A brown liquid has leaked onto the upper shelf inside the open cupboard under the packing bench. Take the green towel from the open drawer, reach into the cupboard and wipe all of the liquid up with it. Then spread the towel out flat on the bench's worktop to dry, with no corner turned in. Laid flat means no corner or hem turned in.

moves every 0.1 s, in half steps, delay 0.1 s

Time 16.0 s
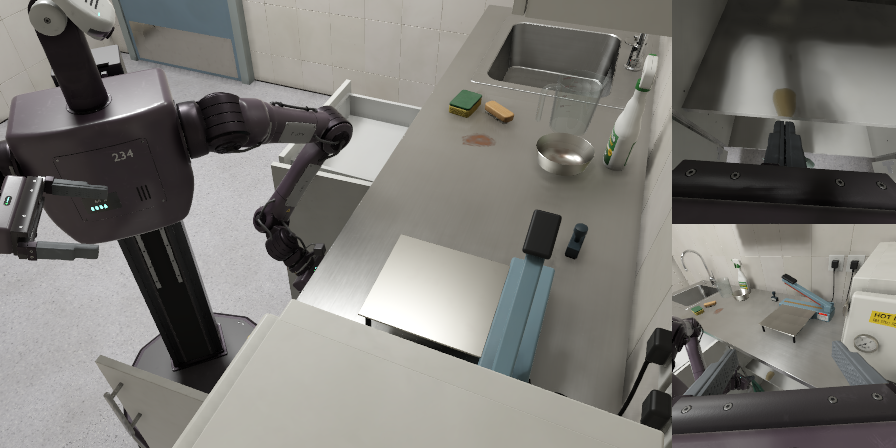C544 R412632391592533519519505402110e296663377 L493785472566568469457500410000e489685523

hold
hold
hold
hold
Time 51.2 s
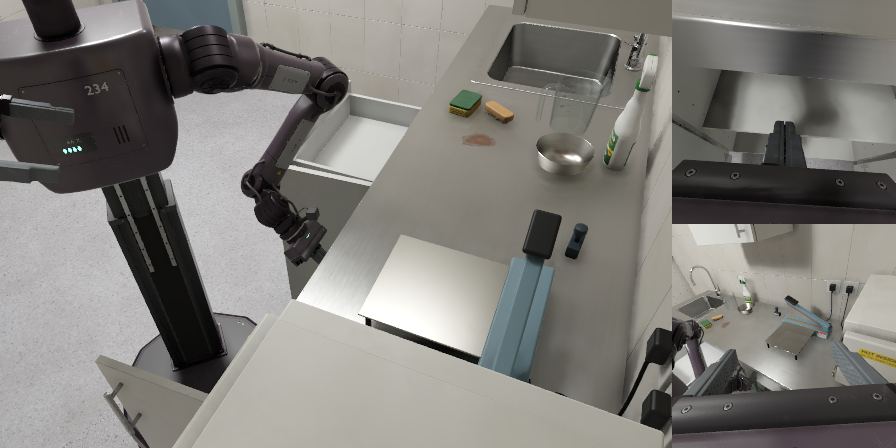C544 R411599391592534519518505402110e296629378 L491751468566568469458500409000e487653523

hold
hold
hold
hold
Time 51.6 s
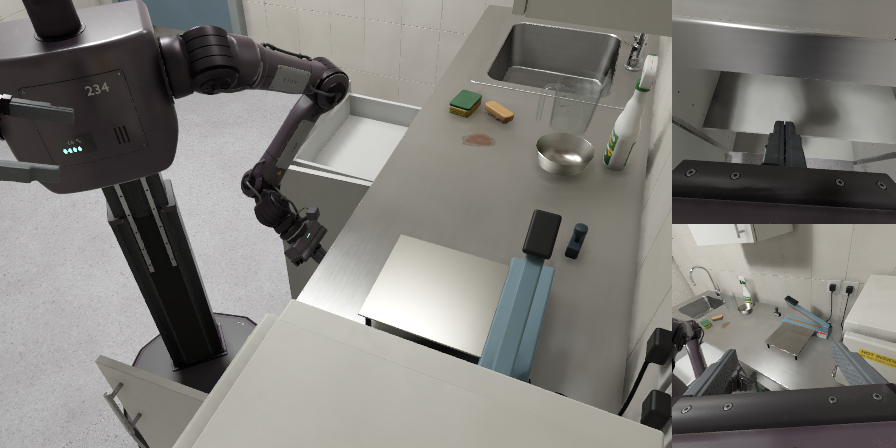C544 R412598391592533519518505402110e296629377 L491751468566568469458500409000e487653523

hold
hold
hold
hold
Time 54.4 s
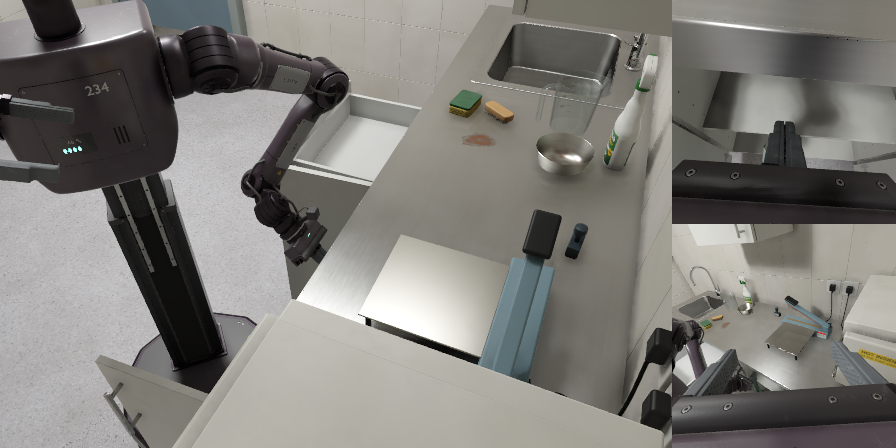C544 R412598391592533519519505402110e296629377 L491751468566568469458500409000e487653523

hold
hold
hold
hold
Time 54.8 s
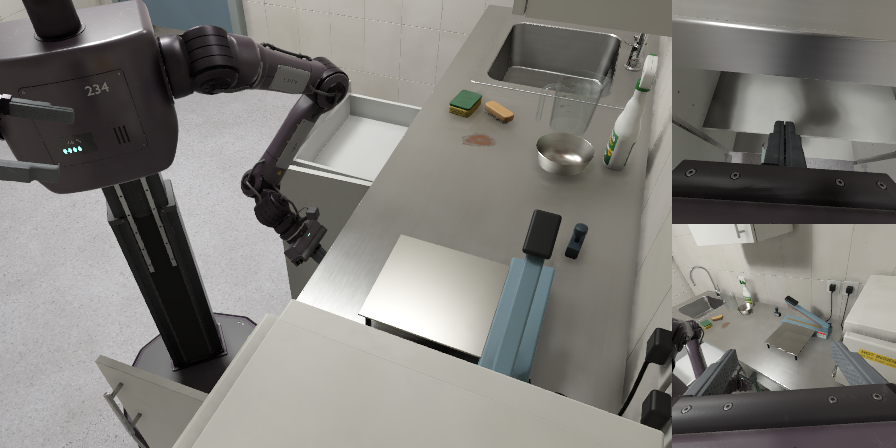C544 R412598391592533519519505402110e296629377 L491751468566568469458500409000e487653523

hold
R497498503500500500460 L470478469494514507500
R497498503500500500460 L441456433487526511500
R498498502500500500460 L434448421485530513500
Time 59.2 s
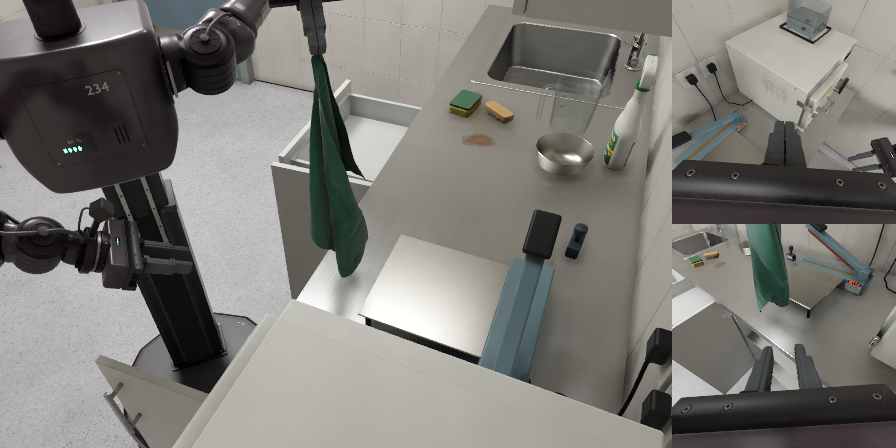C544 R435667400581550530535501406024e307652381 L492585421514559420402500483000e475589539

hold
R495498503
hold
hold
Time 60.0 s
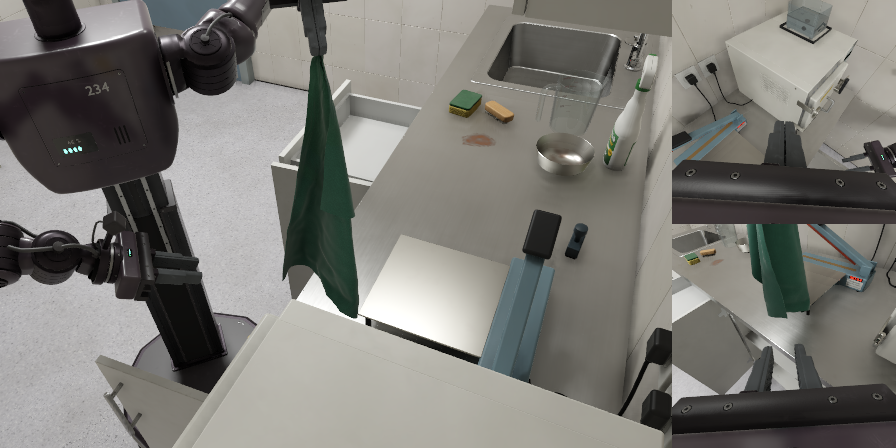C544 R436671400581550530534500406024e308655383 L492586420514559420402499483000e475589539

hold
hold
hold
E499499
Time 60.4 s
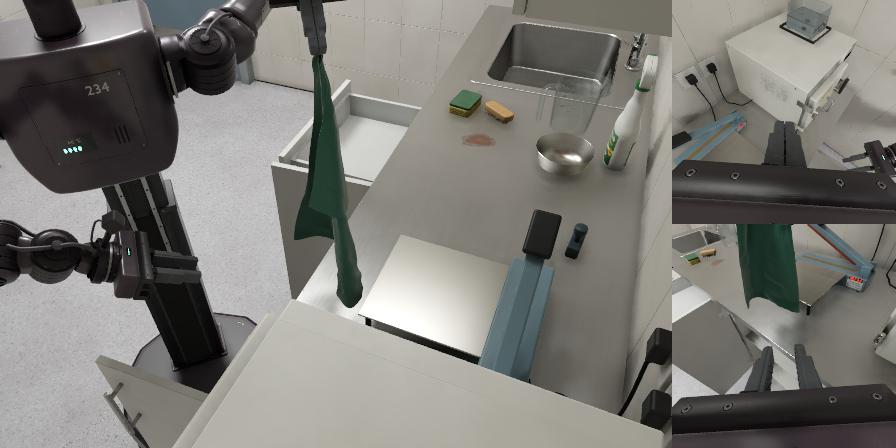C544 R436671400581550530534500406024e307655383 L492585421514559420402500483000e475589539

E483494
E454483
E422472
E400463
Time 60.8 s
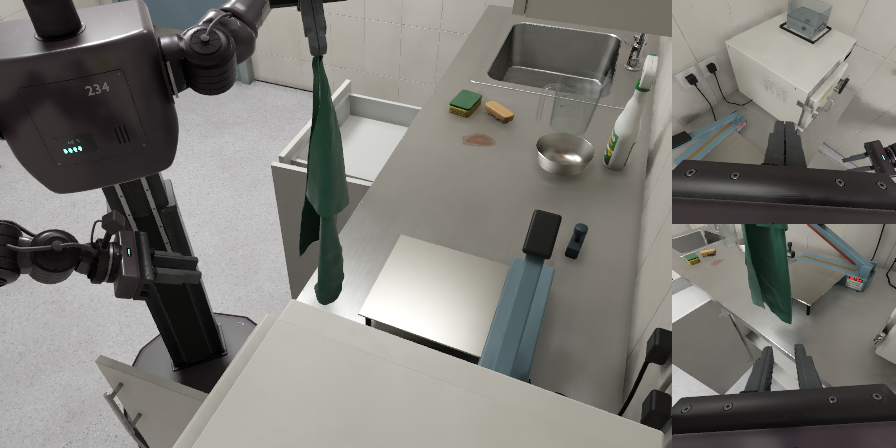C544 R436671400581550530534500406024e307655383 L492585421514559420402499483000e475589539

E397462
E415469
R498498502500500498500 E448481
hold
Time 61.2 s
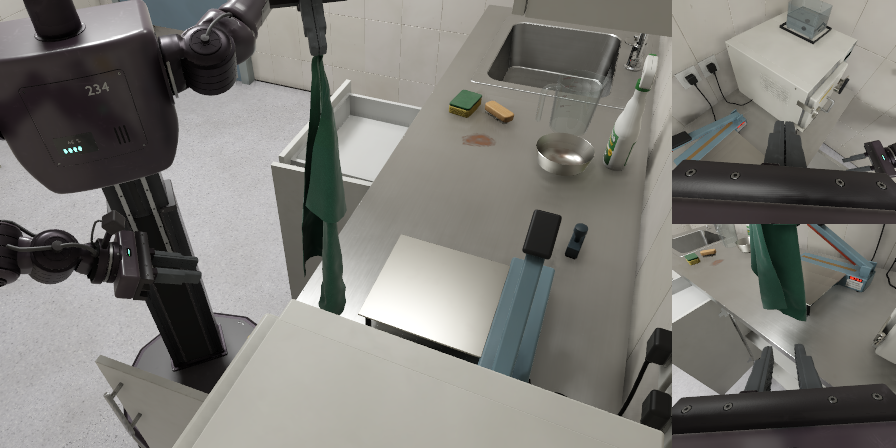C544 R436671400581550530534500406024e307655383 L492585420514559420402499483000e475589539

R496500501
hold
hold
hold
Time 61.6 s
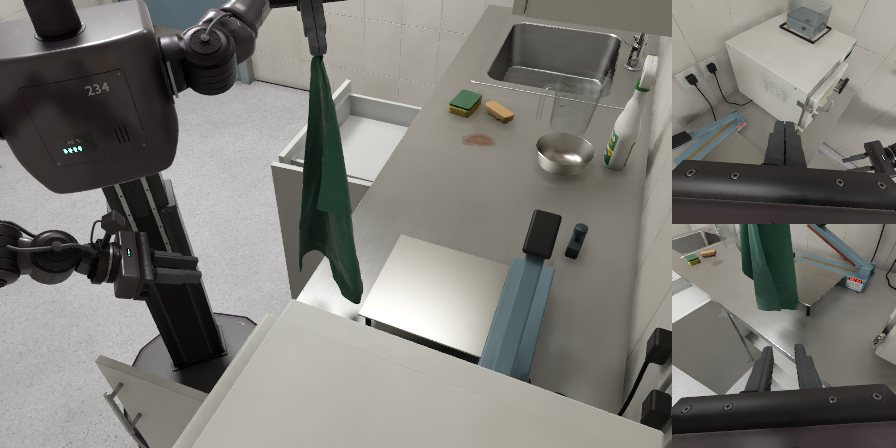C544 R436671400582550530534500406024e307655383 L492585421514559420402499483000e475589539

hold
hold
hold
hold
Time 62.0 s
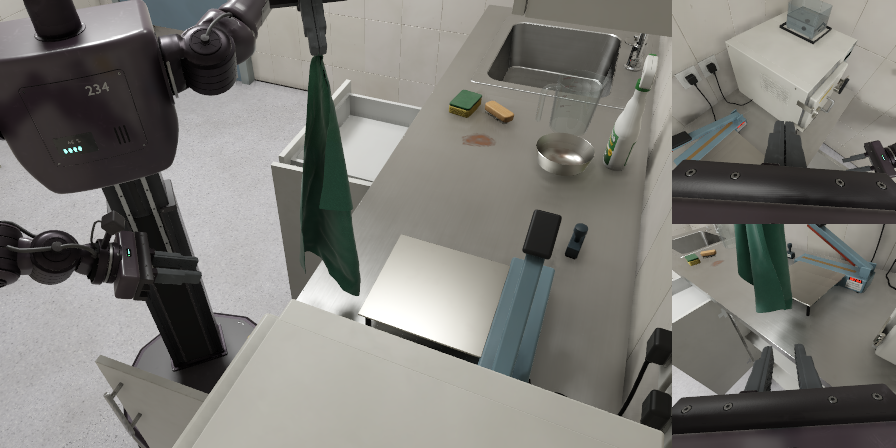C544 R436671400582550530534500406024e307655383 L492585421514559420402499483000e475589539

hold
hold
hold
hold
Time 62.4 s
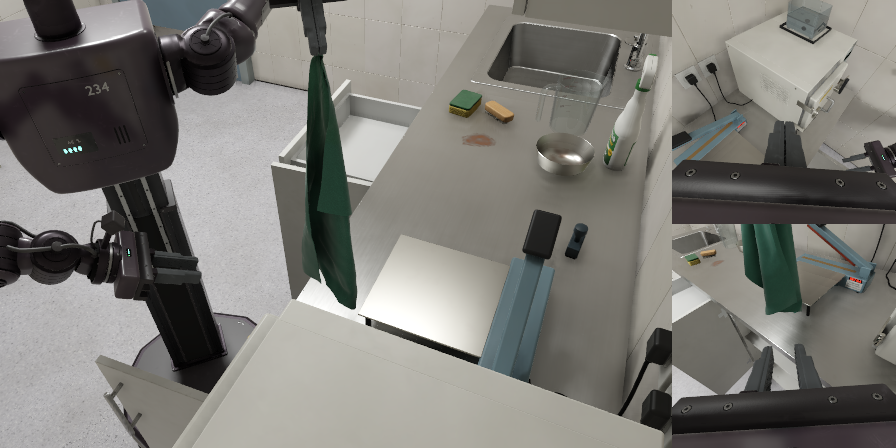C544 R436671400582550530534500406024e307655383 L492585421514559420402500483000e475589539

hold
hold
hold
hold
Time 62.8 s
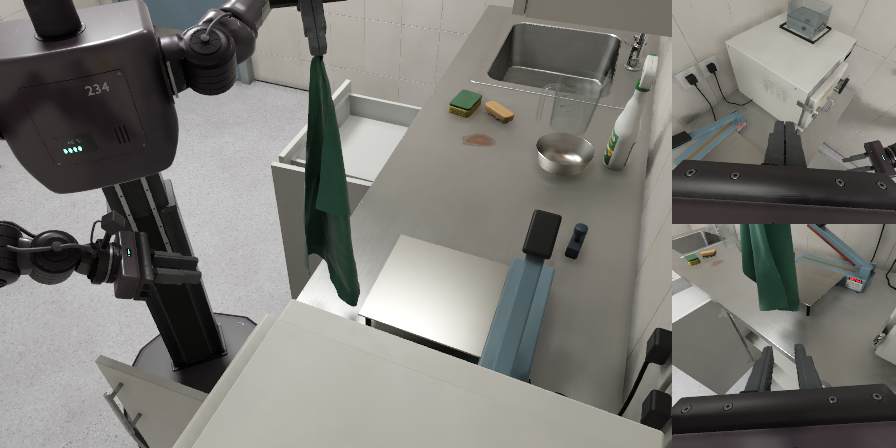C544 R436671400582550530534500406024e307655383 L492585421514559420402499483000e475589539

hold
hold
hold
hold
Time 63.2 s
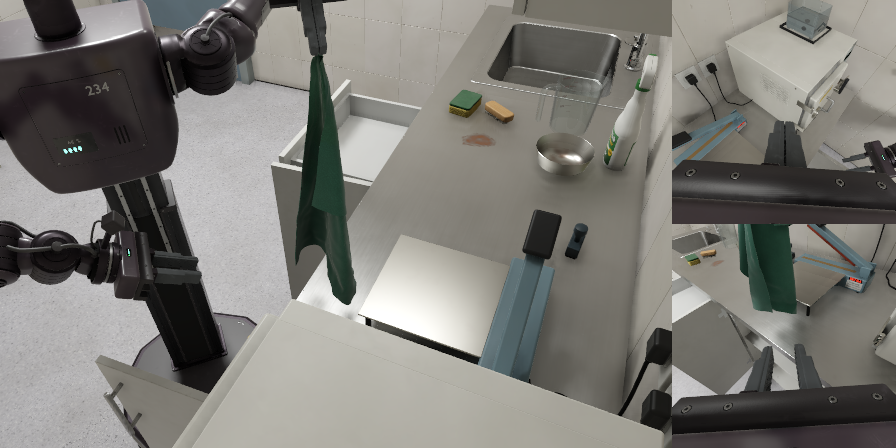C544 R436671400582550530534500406024e307655383 L492585421514559420402499483000e475589539

hold
hold
hold
hold
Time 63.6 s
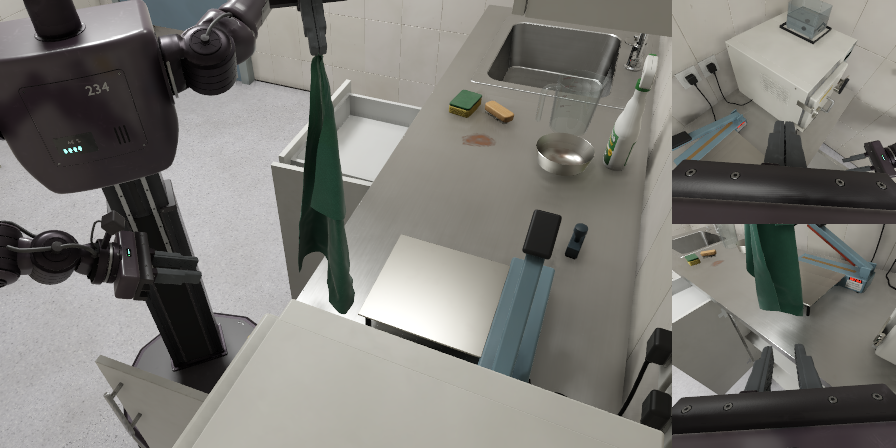C544 R436671400582550530534500406024e307655383 L492585421514559420402499483000e475589539

hold
hold
hold
hold
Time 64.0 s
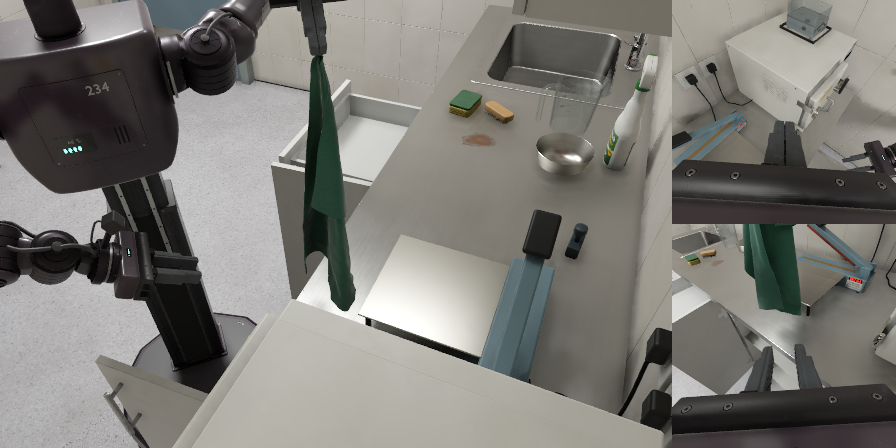C544 R436671400582550530534500406024e307655383 L492585421514559420402499483000e475589539

hold
hold
hold
hold
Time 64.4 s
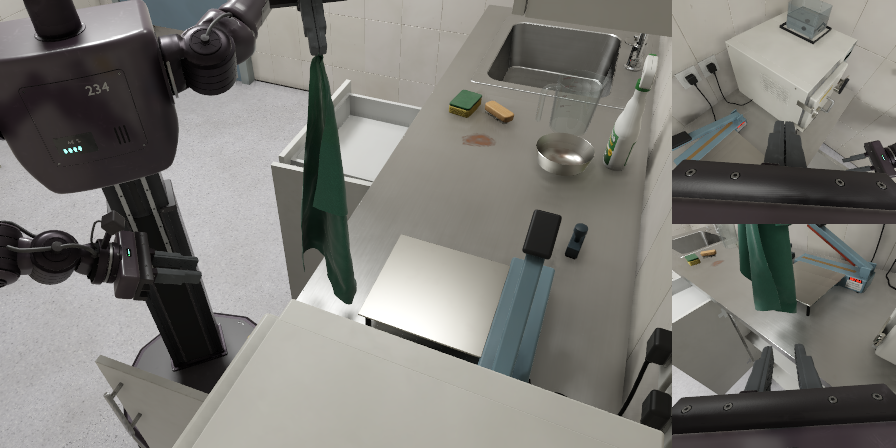C544 R436671400582550530534500406024e307655383 L492585421514559420402499483000e475589539

hold
hold
hold
hold
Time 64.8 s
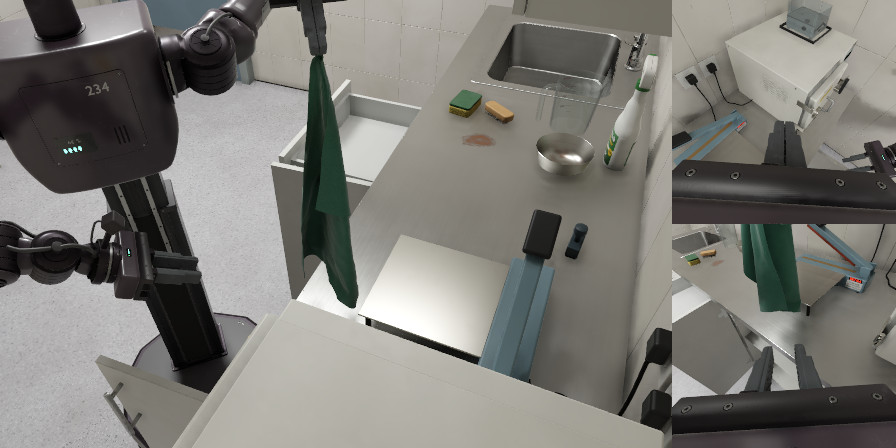C544 R436671400582550530534500406024e307655383 L492585421514559420402499483000e475589539

hold
hold
hold
hold
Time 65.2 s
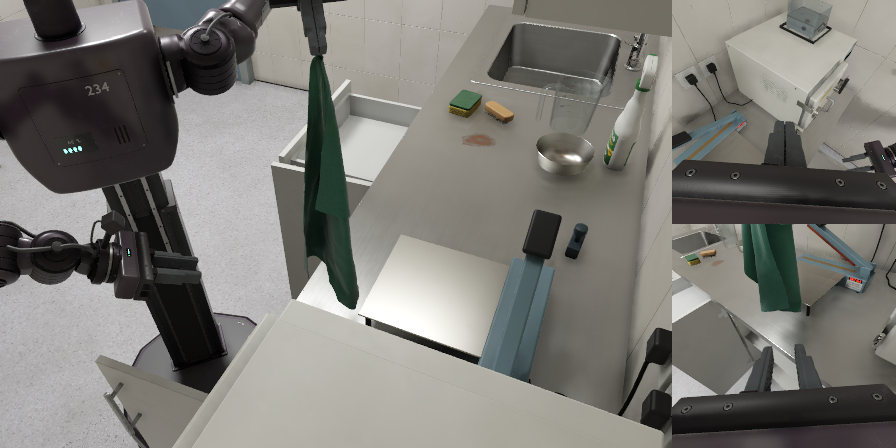C544 R436671400582550530534500406024e307655383 L492585421514559420402499483000e475589539

hold
hold
hold
hold
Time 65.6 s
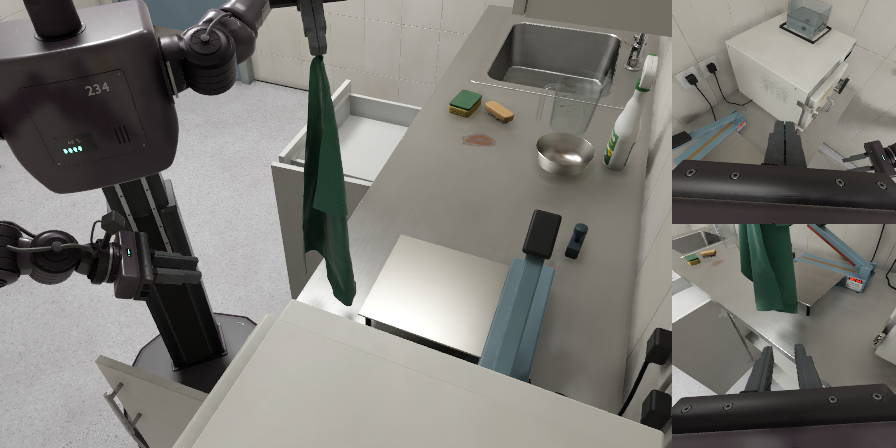C544 R436671400582550530534500406024e307655383 L492585421514559420402499483000e475589539

hold
hold
hold
hold
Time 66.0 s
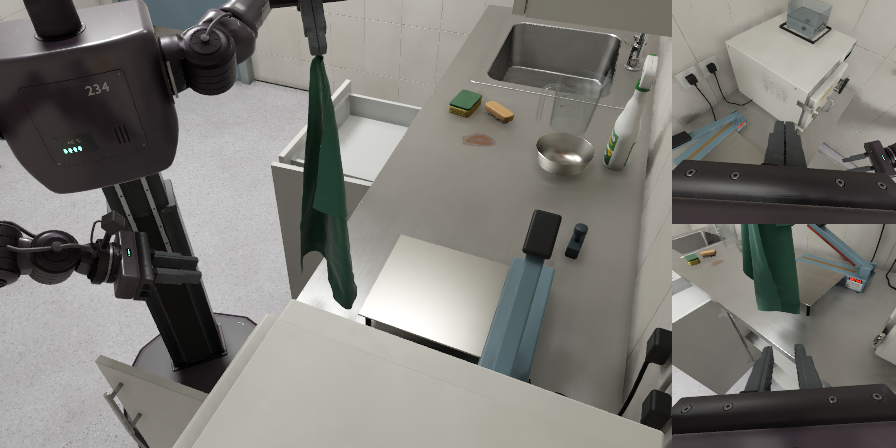C544 R436671400582550530534500406024e307655383 L492585421514559420402499483000e475589539

hold
hold
hold
hold
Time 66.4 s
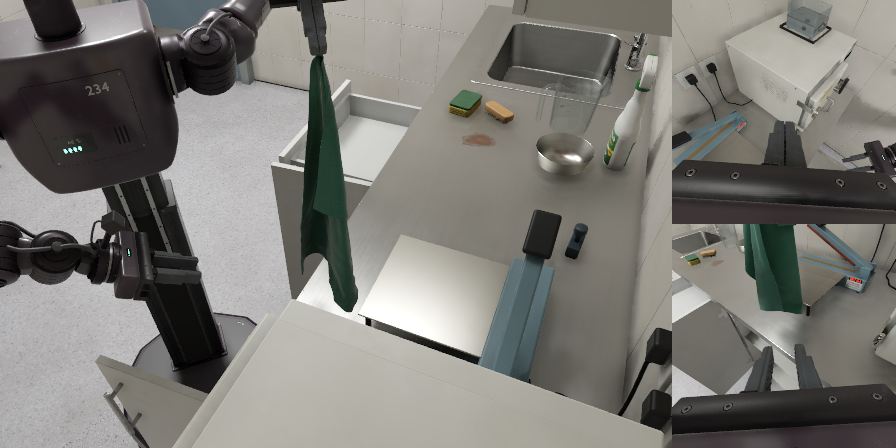C544 R436671400582550530534500406024e307655383 L492585421514559420402500483000e475589539

hold
hold
hold
hold
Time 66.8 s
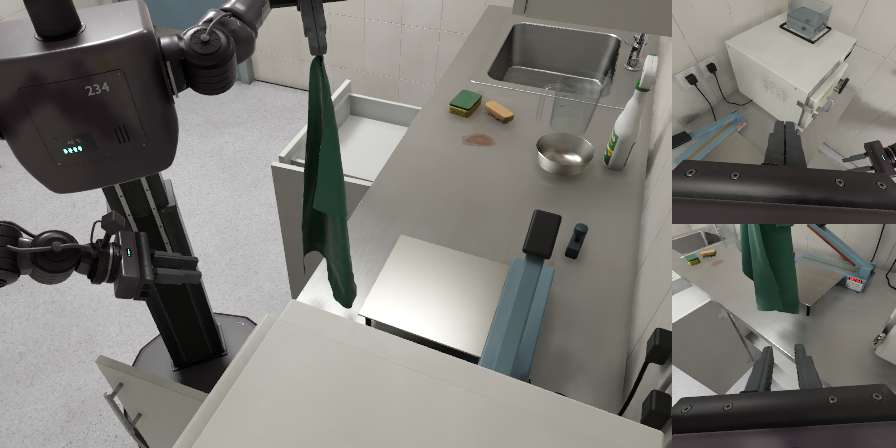C544 R436671400582550530534500406024e307655383 L492585421514559420402500483000e475589539

hold
hold
hold
hold
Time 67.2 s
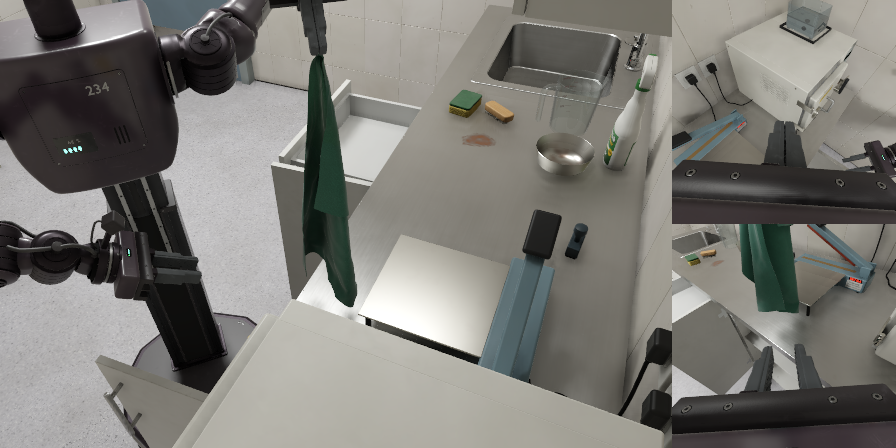C544 R436671400582550530534500406024e307655383 L492585421514559420402499483000e475589539

hold
hold
hold
hold
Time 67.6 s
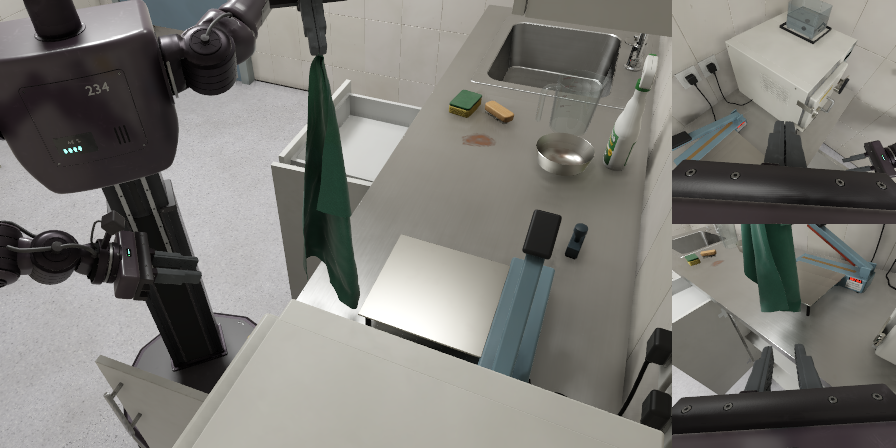C544 R436671400582550530534500406024e307655383 L492585421514559420402499483000e475589539

hold
hold
hold
hold
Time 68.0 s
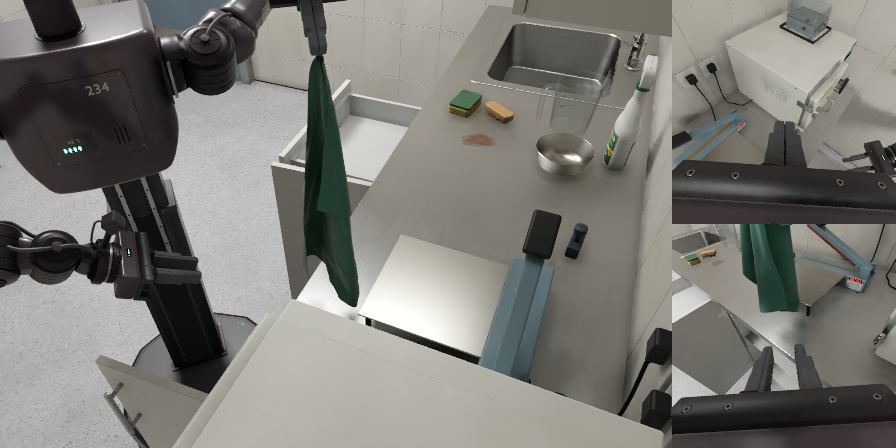C544 R436671400582550530534500406024e307655383 L492585421514559420402499483000e475589539

hold
hold
hold
hold
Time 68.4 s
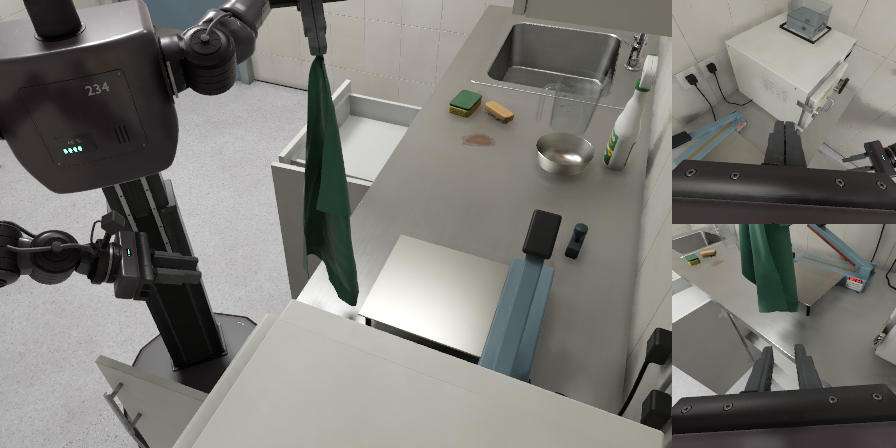C544 R436671400582550530534500406024e307655383 L492585421514559420402500483000e475589539

hold
hold
hold
hold
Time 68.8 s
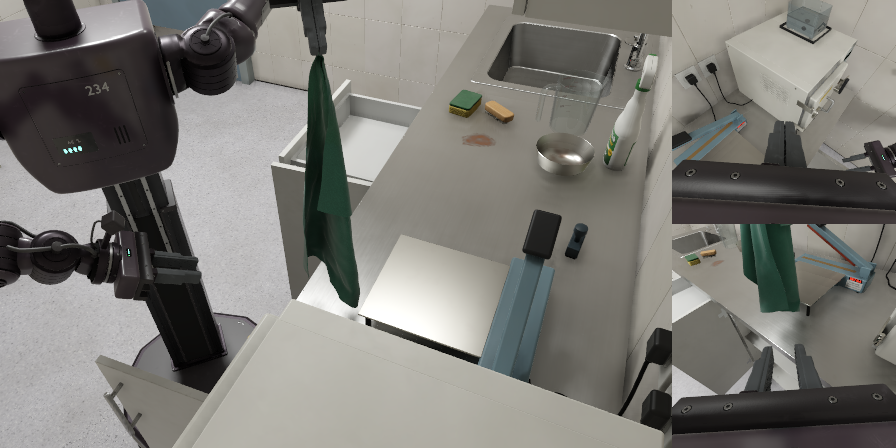C544 R436671400582550530534500406024e307655383 L492585421514559420402500483000e475589539

hold
hold
hold
R515506512498490501500 L492498503500512500500
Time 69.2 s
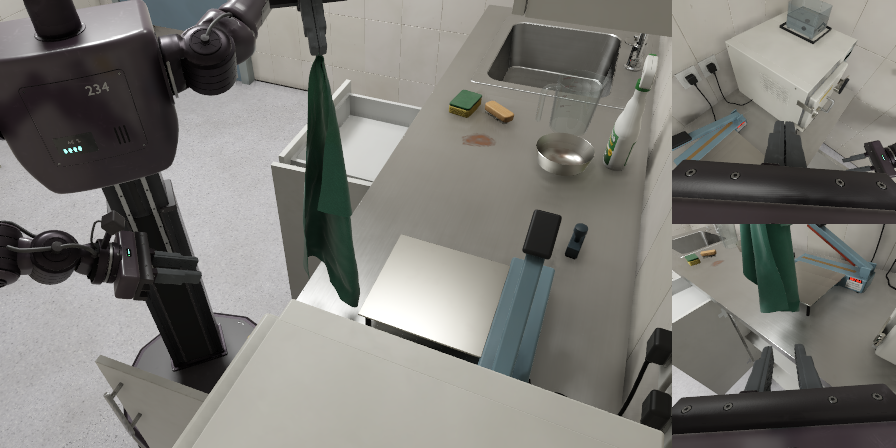C544 R436671400582550530534500406024e307655383 L492585421514559420402499483000e475589539

R534516524497480503500 L491498503500524500500
R546522528497476503500 L492498503500528500500
R548526527497476503500 L492500503500526500500
R545526530497476503500 L491498503499526498500
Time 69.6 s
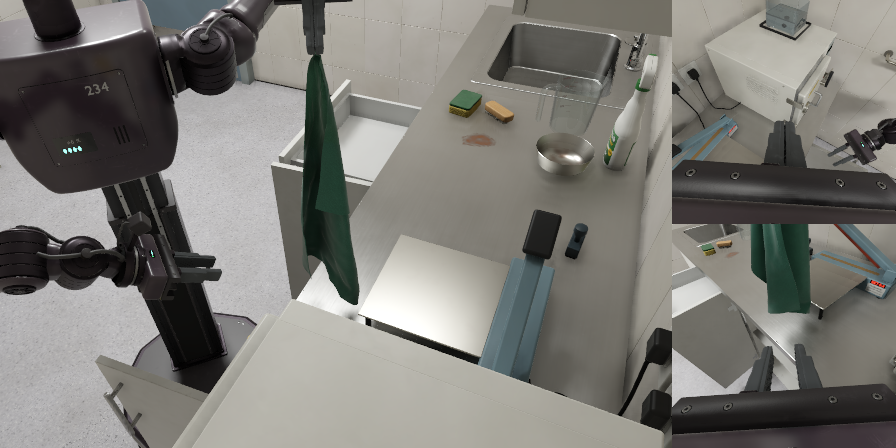C544 R444675405576552540547499412024e317655380 L490585421500559419400499499000e477591539

R543526531499476503500 L487496505499528498500
R541528532498476501500 L485498506500528500500
R541528532500476500500 L488500507500526500500
R541526530500476500500 L489498506500526500500
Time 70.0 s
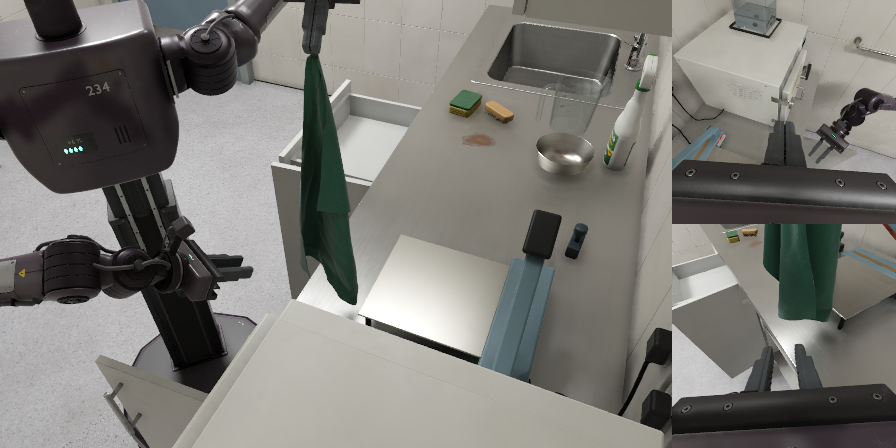C544 R454681412566554553563499422024e333654378 L489585421484559421402500520000e480592538

R540526528502476499500 L491496503500528500500
R535524525502478499500 L489498504500528500500
R530522523504478499500 L489500506500526500500
R527520520503476497500 L488498507500526500500
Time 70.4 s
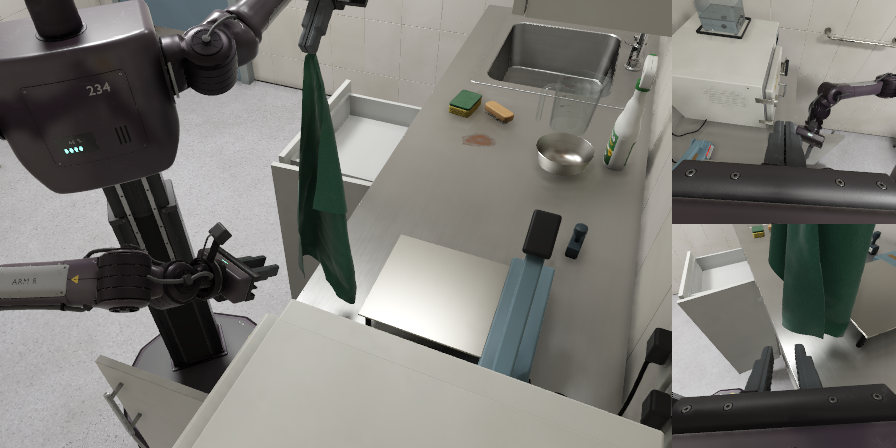C544 R464687417555552565576500435024e348652379 L487585422468559426408500540000e482591536

R521518518503478497500 L488498507500526500500
R510508511501488497500 L491498505500516500500
hold
R496498501500500500500
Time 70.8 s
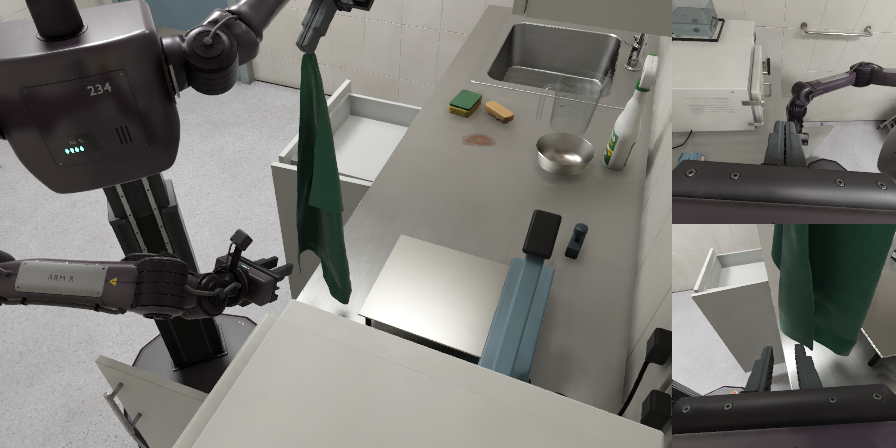C544 R468691420547550572584500445024e360647381 L487586423457559432415499553000e483588534

hold
hold
R498498501
hold
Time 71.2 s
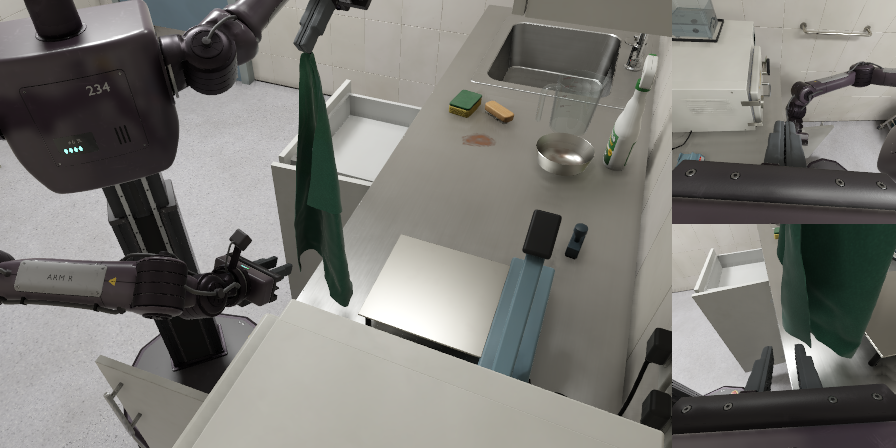C544 R468691420547550572584500445024e360647381 L486585423457559431415500553000e483588534

hold
hold
hold
hold
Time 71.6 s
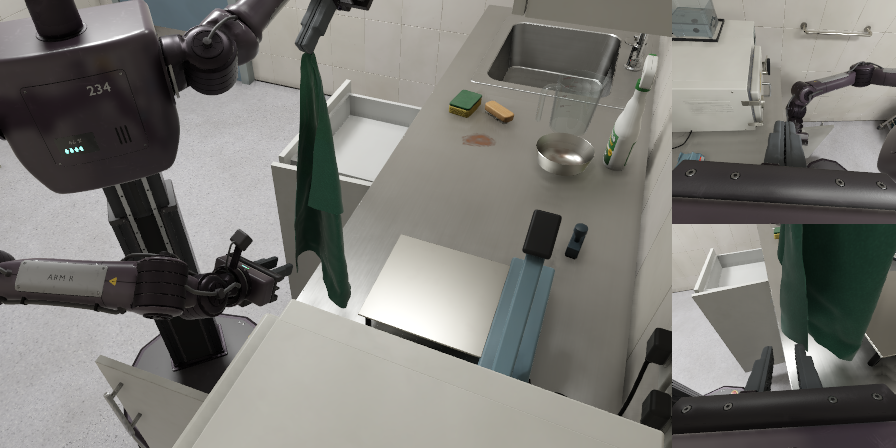C544 R468691420547550572584500445024e360647381 L486585423457559431415500553000e483588534

hold
hold
hold
hold
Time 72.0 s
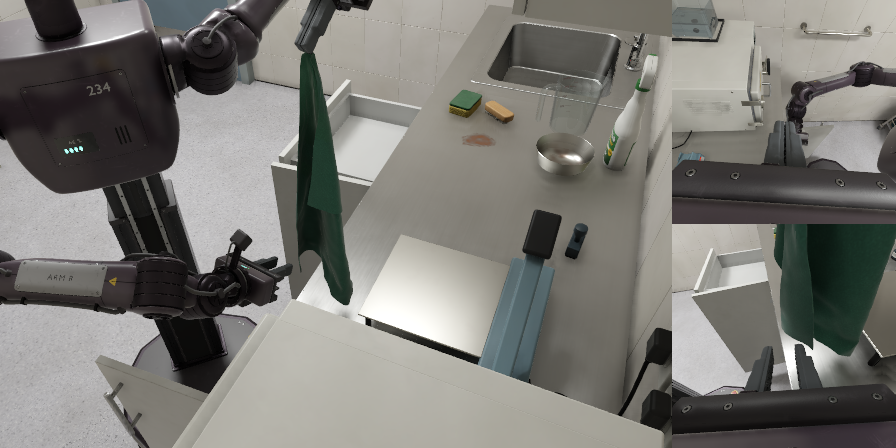C544 R468691420547550572584500445024e360647381 L486585423457559431415500553000e483588534

L496498501
hold
hold
hold
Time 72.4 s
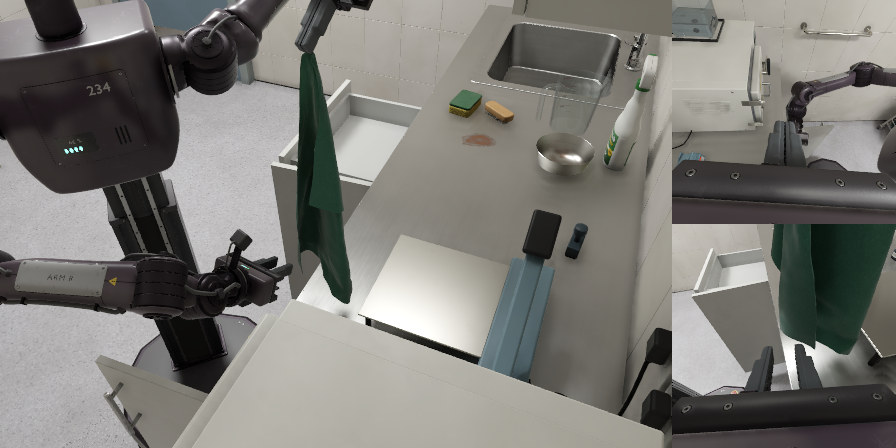C544 R468691420547550572584500445024e360647381 L486585423457559431415500553000e483588534

hold
hold
hold
hold
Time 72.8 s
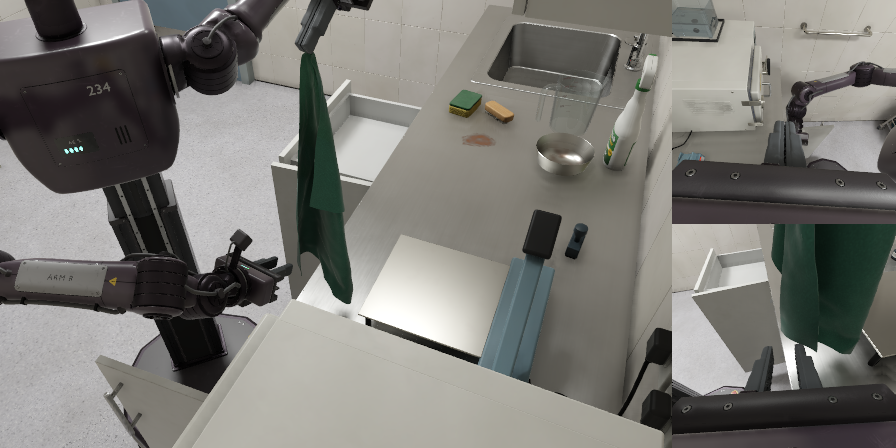C544 R468691420547550572584500445024e360647381 L486585423457559431415500553000e483588533

hold
hold
hold
hold
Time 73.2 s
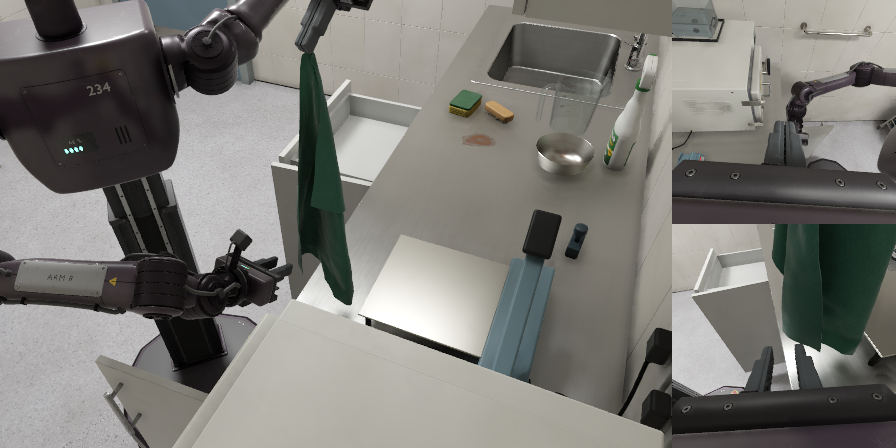C544 R468691420547550572584500445024e360647381 L486585423457559431415500553000e483588533

hold
R492498479500502500512
R493498458500506500500
R506500457500508500500
